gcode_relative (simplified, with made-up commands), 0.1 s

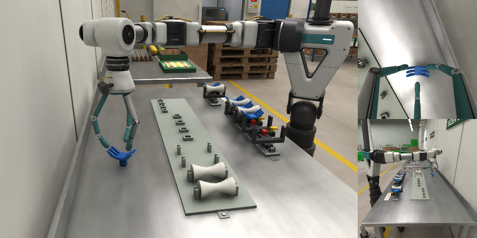R 712 -412 80, 7 3 -100, -27 -96 -4, 58, tips 0 -35 199, 30 18 199, -31 18 199. Base. Camera 1272 65 438, -82 -43 -37, -47 88 2

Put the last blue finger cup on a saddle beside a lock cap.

G91 G1 X0.0 Y0.0 Z0.0 A0.0 B0.0 C0.0 S58.5
